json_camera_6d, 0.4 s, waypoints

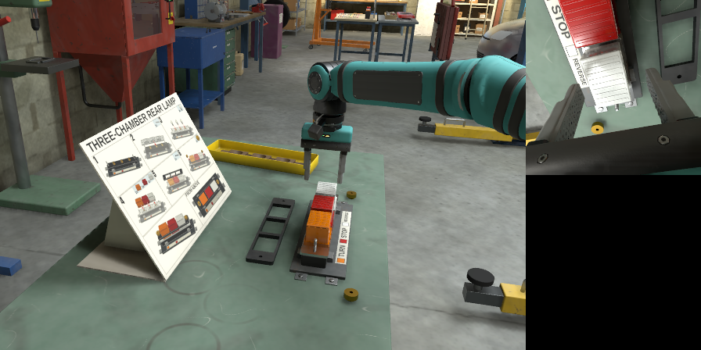R 142 2 1106, -3 92 39, -98 -11 19, 66. Camera 546, 3 -92 -39
{"arm": {"position": [0.142, 0.002, 1.106], "rotation": [-0.213, 0.376, -0.902, -0.977, -0.106, 0.187], "gripper": 0.066}}

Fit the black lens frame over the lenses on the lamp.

{"arm": {"position": [0.052, 0.027, 1.073], "rotation": [-0.213, 0.376, -0.902, -0.977, -0.104, 0.187], "gripper": 0.078}}
